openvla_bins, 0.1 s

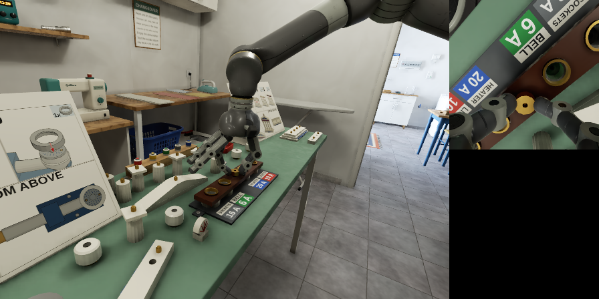R 32 54 670, -7 94 34, -98 1 -22, 19, tips 0 -21 176, 30 126 156, 0 22 177, -30 126 156. Base. Camera 340, 7 -94 -34

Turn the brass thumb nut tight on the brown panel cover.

128 128 129 125 153 136 8 128 128 128 128 128 128 128 128 128 128 128 128 128 128 128
